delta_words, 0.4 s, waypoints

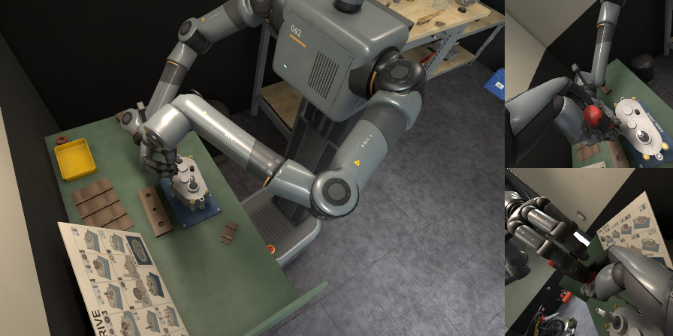R -149 724 502, 94 0 -33, -33 0 -94, 7, tips 17 35 124, 25 60 125, 6 57 125, -14 57 121. L -174 669 509, 0 100 0, 60 0 -80, 50, tips 17 -8 123, 26 -75 125, 6 -75 124, -13 -40 67. Base. Camera 1807, 8 82 57, 99 -10 0

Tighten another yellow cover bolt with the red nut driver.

R left 1 tipaway 0 close 7t500510497i500496498m500500500r500500500 L left 1 near 1 tipaway 0 close 6t500491500i500499500m500499500r500500500 B500500500
